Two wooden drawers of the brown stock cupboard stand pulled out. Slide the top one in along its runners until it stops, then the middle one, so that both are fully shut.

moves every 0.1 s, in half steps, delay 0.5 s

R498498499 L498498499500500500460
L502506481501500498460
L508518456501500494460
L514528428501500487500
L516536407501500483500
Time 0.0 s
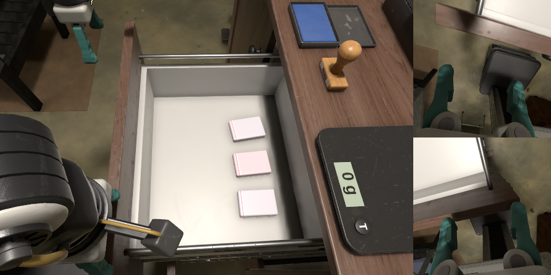C563 R472588262500600500505500400072e411499229 L451593346500600500506500400072e395496314

L519542397501500483460
L519542395501500483468
L516538407500500485500
L514530423499500487500
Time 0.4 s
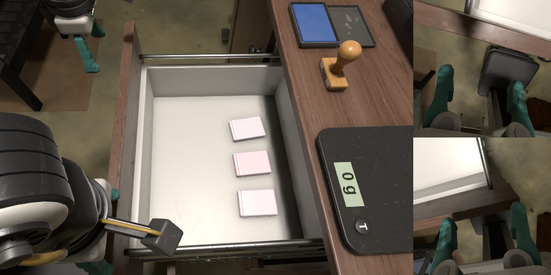C563 R472588262500600500505500400072e411499230 L452596338504600501506500400056e394495312

L509518449498500490500
hold
L501500494
hold
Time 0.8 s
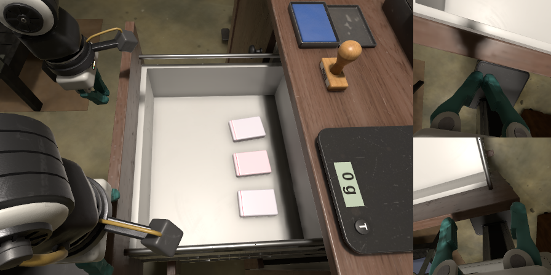C563 R472588262500600500505500400072e411499230 L456605318515599502506501400000e396496310

hold
hold
hold
L497498501
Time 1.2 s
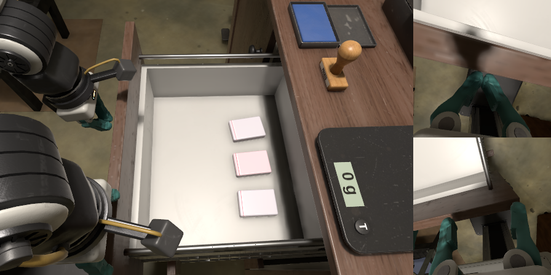C563 R472588262500600500505500400072e411499230 L458608311519598501506500400000e398496309

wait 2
L501498498
L515498500
L534498502
L549498502502500496500
L556498502501500492500
L569498502501500487500
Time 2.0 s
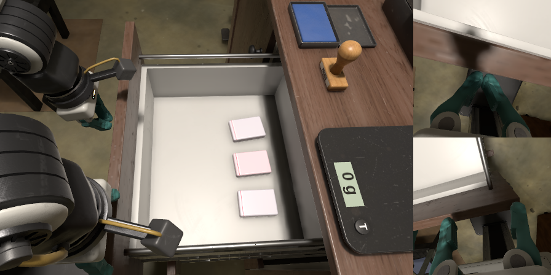C563 R472588262500600500505500400072e411499230 L458608312519598501506500400000e398496309

R501500498 L582498503501500483500
L590498504502500475500
L596498505501500468500
L605498504501500463500
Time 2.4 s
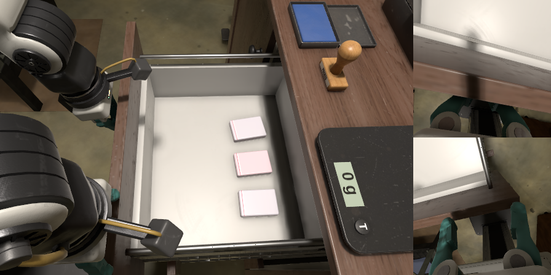C563 R472588262500600500505500400072e411499230 L466608312520598501506500400000e404498311

L611496505501500461500
L613496506502500460500
L613496506502500460500
L611496507504500460500
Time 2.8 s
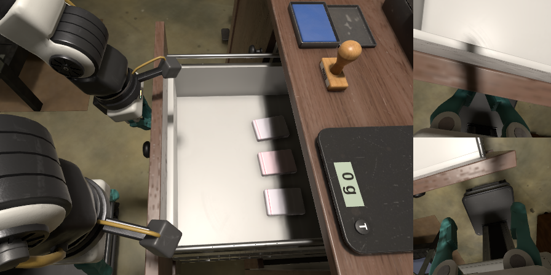C563 R472588262500600500505500400072e411499229 L482608313535594502506500400000e412501312

L609496506503500462500
L596494505502500466500
L581494505501500472500
L568496503
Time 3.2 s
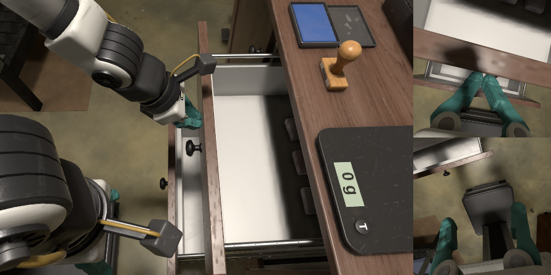C563 R472588262500600500505500400072e411499229 L505608314559581503506500400000e423507309

L562496503501500494500
L549496504
L539496501
L528498501
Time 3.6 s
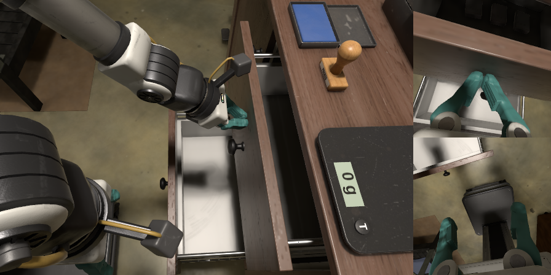C563 R472588262500600500505500400072e410499229 L525608315576565504506500400000e434516306

L523498501
L517498501
L513498501
L509500500
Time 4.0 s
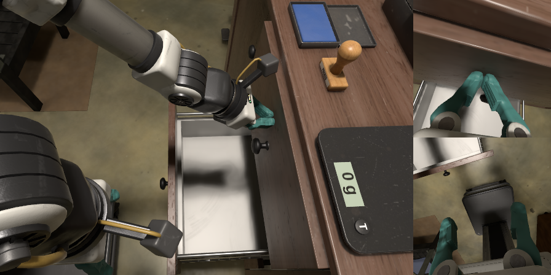C563 R472588262500600500505500400072e410499229 L535608316578563505506500400000e438522307

L509498500
hold
hold
L481512498
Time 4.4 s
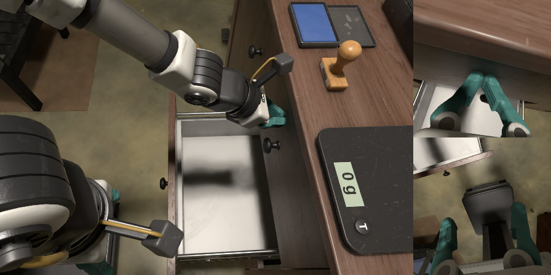C563 R472588262500600500505500400072e410499229 L540608316578563505506500400000e440524308

L451526496
L417542495
L399546496
L391552494
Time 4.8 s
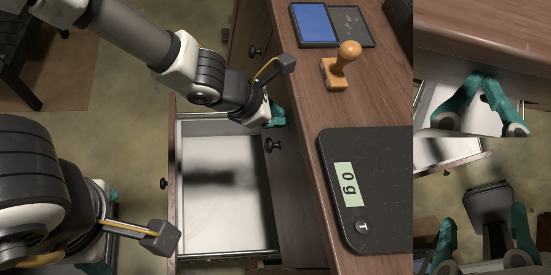C563 R472588262500600500506500400072e410499230 L540608316577563505506500400000e440525308

L391552494
L391552494
L390554492
L389556493
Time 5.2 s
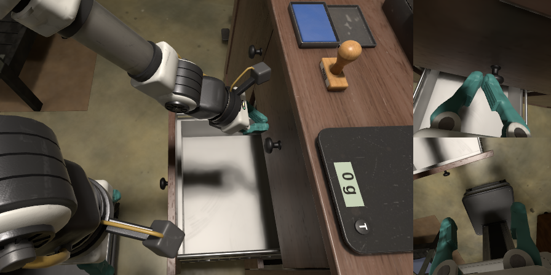C563 R472588262500600500505500400072e410499229 L527615315578563504506500400000e438521305

L389554493e516524483
L392552492
L392556492
L402566495
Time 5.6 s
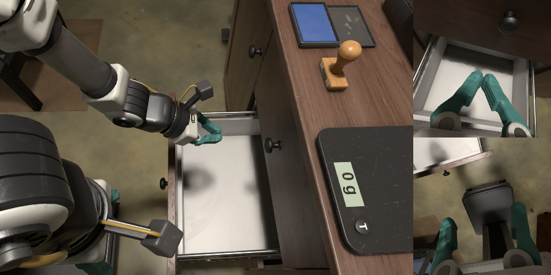C563 R472588262500600500505500400072e410499229 L505626314578563505506500400000e437521302

L415578496
L445594496
L477604497
L504596500
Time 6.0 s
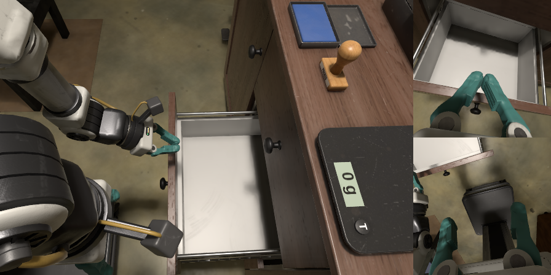C563 R472588262500600500505500400072e410499229 L483637313578563505506500400000e441527300

L519574502
L515540500
L504514500
hold
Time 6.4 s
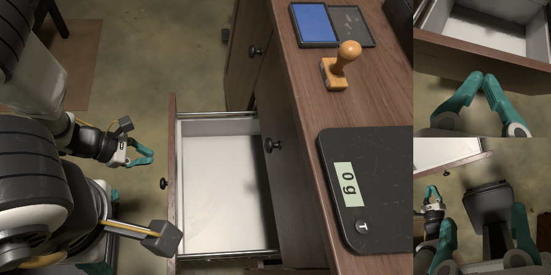C563 R472588262500600500505500400072e410499229 L472656312578563505506500400000e450548299

L500498500
hold
L511498500
L526498500
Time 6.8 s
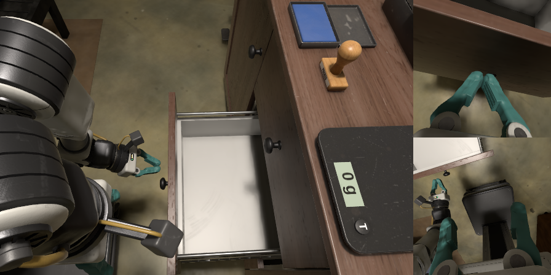C563 R472588262500600500505500400072e410499229 L474667312578563505506500400000e451558300

L542498503
L551498503
L564496504
L587496505
L604496506
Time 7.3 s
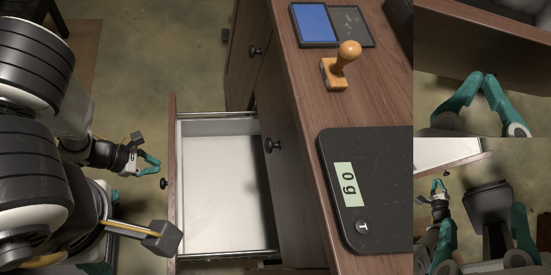C563 R472588262500600500505500400072e410499229 L476667313578563505506500400000e451557300

L609496506
L609496506
L607494505
L607494505
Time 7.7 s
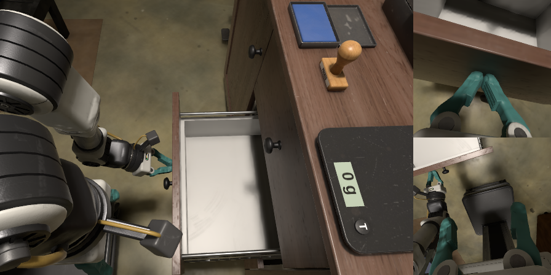C563 R472588262500600500505500400072e410499229 L487667313577563504506500400000e451556301

L607494505
L598496505
L579496504
L557496503
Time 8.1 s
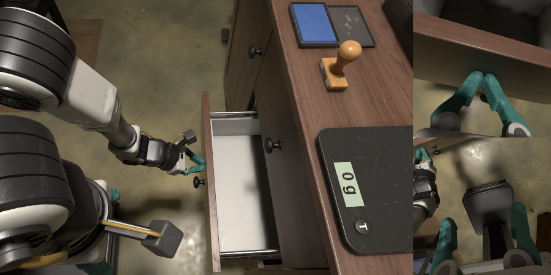C563 R472588262500600500505500400072e410499229 L509667315577563505506500400000e452559303

L539496501
L528496501
L522496501
L514498502
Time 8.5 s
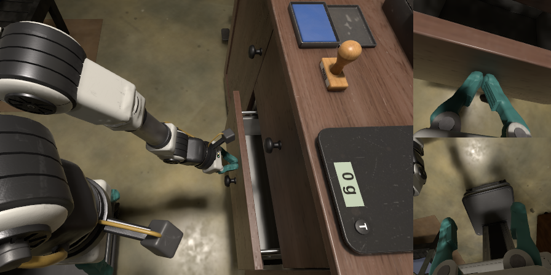C563 R472588262500600500505500400072e410499229 L530667316577563505506500400000e452567306

L513496501
L506498501
L504498500
hold
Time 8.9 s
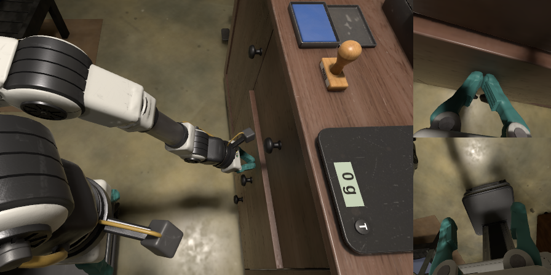C563 R472588262500600500505500400072e410499229 L538667316577563505506500400000e451571307

hold
L478488499
L450480496500500500540
L420472494500500500540
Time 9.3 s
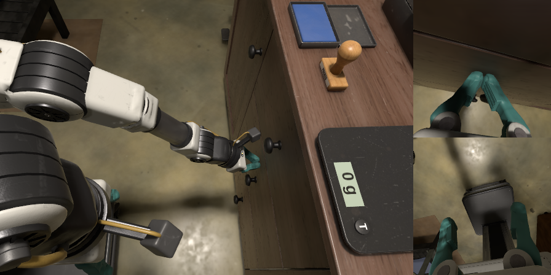C563 R472588262500600500505500400072e410499229 L540667316577563505506500400000e451573307

L407466494500500500540
L400464494500500500540e494424478
L404466495500500500540
L417470495500500500540
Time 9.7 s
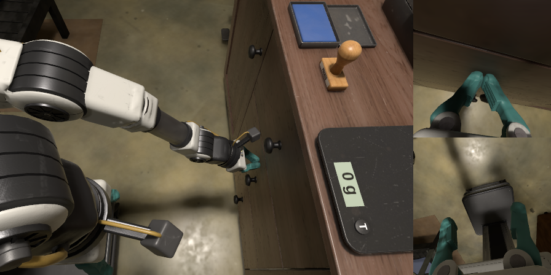C563 R472588262500600500505500400072e410499229 L538665316578563504506500400000e452567307

L436478496500500500532
L464488497
L486494498
hold
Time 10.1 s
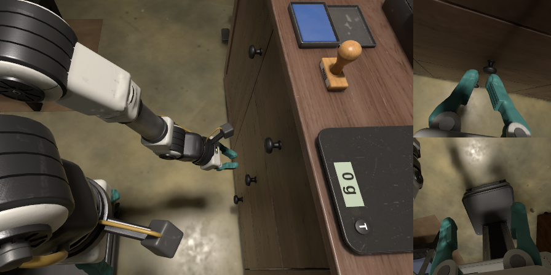C563 R472588262500600500505500400072e410499229 L519659315578563504506500400037e451552303

hold
hold
hold
hold
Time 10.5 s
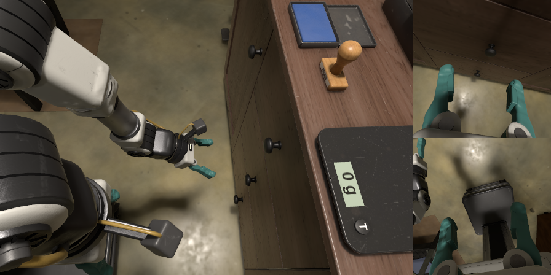C563 R472588262500600500505500400072e410499229 L508655314578563504506500400072e450547302

hold
hold
hold
hold
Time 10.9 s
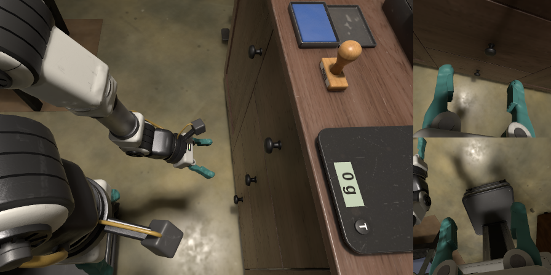C563 R472588262500600500505500400072e410499229 L508655314578563504506500400072e450547302

hold
hold
hold
hold
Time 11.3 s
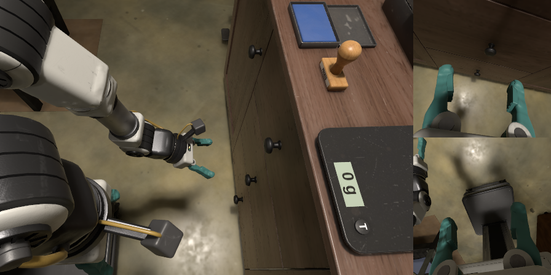C563 R472588262500600500505500400072e410499229 L508655314578563504506500400072e450547302

hold
hold
hold
hold
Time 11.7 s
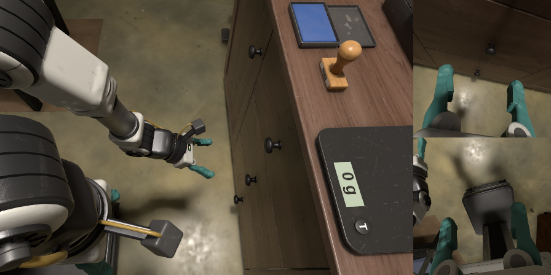C563 R472588262500600500505500400072e410499229 L508655314578563504506500400072e450547302

hold
hold
hold
